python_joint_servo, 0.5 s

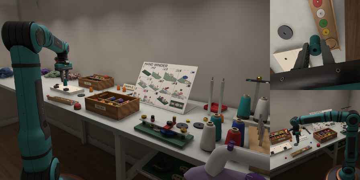R joints -66 -1 102 0 78 -45, 302 538 947, -1 1 -100, -93 -36 0, 25. Base. Camera 62 -814 1220, 51 82 -26, 85 -53 -1
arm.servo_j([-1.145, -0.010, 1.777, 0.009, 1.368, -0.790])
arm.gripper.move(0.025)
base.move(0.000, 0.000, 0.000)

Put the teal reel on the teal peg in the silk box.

arm.servo_j([-0.904, -0.103, 1.874, 0.002, 1.367, -1.031])
arm.gripper.move(0.000)
